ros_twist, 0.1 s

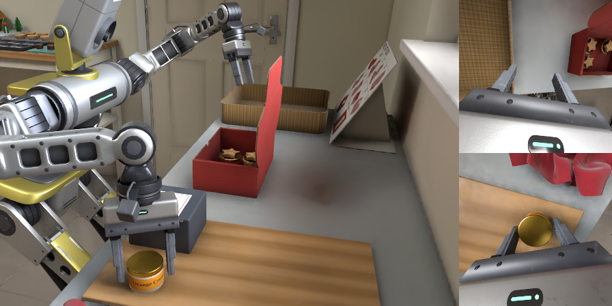R 448 -418 36, 11 -16 -98, -84 -54 0, 68. L 395 337 170, 33 -18 -93, -14 -98 14, 73. Base. Camera 731 -890 480, -27 87 -40, 95 31 2

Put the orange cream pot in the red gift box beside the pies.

right_twist: {linear: {x: 0.000, y: 0.000, z: 0.000}, angular: {x: 0.00, y: 0.00, z: 0.00}}
right_gripper: {position: 0.068}
left_twist: {linear: {x: 0.000, y: 0.000, z: 0.000}, angular: {x: 0.00, y: 0.00, z: 0.00}}
left_gripper: {position: 0.073}
cmd_vel: {linear: {x: 0.000, y: 0.000}, angular: {z: 0.00}}
